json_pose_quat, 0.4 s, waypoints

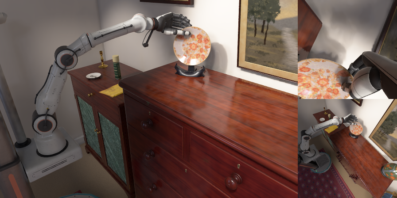R 875 -240 1450, 63 -73 -26, 77 64 4, 0, tips 22 57 176, 30 77 178, 6 75 177, -18 71 172, -39 75 155. Camera -141 -1214 1753, 53 72 -46, 79 -61 -6
{"arm": {"position": [0.875, -0.240, 1.450], "rotation": [0.558, 0.348, 0.713, -0.242], "gripper": 0.000, "thumb": [0.022, 0.057, 0.176], "index": [0.030, 0.077, 0.178], "middle": [0.006, 0.075, 0.177], "ring": [-0.018, 0.071, 0.172], "little": [-0.039, 0.075, 0.155]}}

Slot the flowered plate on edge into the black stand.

{"arm": {"position": [0.875, -0.238, 1.441], "rotation": [0.559, 0.348, 0.712, -0.243], "thumb": [0.020, 0.076, 0.169], "index": [0.029, 0.063, 0.172], "middle": [0.006, 0.068, 0.173], "ring": [-0.017, 0.070, 0.172]}}
